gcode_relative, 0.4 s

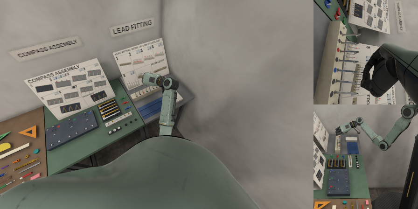R 695 227 924, 74 24 -63, -16 97 19, 0, tips 22 49 128, 26 62 130, 8 53 79, -13 50 70. Base. Head 14 56. Camera 100 18 1531, 54 14 -83, 25 -97 0

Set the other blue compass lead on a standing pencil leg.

G91 G1 X3.2 Y3.3 Z-4.2 A-0.1 B0.4 C0.5 S0.5
